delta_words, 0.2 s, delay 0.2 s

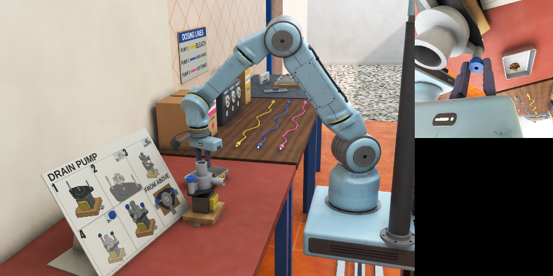R -47 490 1286, 0 100 0, -77 0 64, 24. Base. Camera 643, -2 30 95, 100 5 0

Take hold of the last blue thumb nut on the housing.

R right 7 away 3 tipnear 1 cw 40 tipleft 1 close 24 B500500500
